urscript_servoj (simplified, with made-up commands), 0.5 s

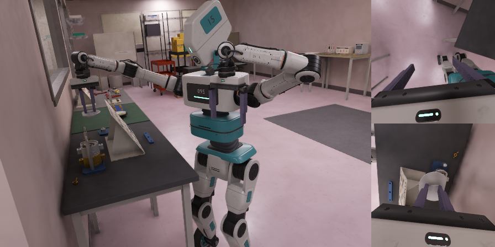R joints 121 41 -107 51 -74 108 -60, 547 -404 1167, 0 0 -100, 94 -35 0, 31. L joints 152 61 -116 118 129 -104 55, 312 277 1173, 0 0 -100, 0 -100 0, 128. Torso joints 381. Base. Camera 1130 874 1498, -66 -68 -32, -69 72 -7
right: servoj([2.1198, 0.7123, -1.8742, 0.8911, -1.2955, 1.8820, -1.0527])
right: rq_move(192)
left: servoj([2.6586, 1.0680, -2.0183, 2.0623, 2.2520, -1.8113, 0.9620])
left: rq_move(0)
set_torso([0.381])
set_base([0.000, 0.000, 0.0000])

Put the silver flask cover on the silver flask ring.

right: servoj([1.9214, 0.7423, -1.8805, 0.9068, -1.3314, 1.6820, -1.0410])
right: rq_move(215)
left: servoj([2.6588, 1.0691, -2.0184, 2.0629, 2.2517, -1.8116, 0.9619])
set_base([0.000, 0.000, -0.0001])
